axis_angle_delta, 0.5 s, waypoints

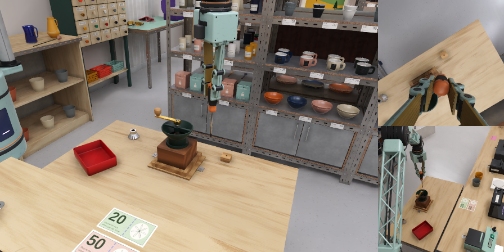R 876 306 1094, 2 1 -100, 79 -62 1, 31. Base. Camera 1168 -457 1417, -38 78 -49, 89 45 2

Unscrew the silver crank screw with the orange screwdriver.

position: -6.4 -3.1 8.8; rotation: -0.01 0.03 -1.00 45.3; gripper: 2.2
base: 0.0 0.0 0.0
